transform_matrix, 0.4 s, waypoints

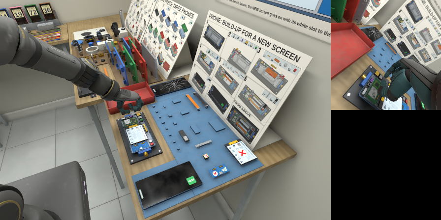R 371 289 52, -1 -1 -100, 100 -6 -1, 4, tips 14 26 90, 15 50 92, 6 37 57. Base. Camera 302 -228 508, 26 70 -66, 92 -38 -5
matrix: 0.061 0.998 -0.014 0.371 0.998 -0.061 -0.010 0.289 -0.011 -0.013 -1.000 0.052; gripper: 0.004; thumb: 0.014 0.026 0.090; index: 0.015 0.050 0.092; middle: 0.006 0.037 0.057
base: 0.000 0.000 0.000

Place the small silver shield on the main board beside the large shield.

matrix: 0.061 0.998 -0.013 0.366 0.998 -0.061 -0.009 0.289 -0.009 -0.013 -1.000 0.034; gripper: 0.000; thumb: 0.014 0.030 0.089; index: 0.015 0.047 0.090; middle: 0.006 0.037 0.056
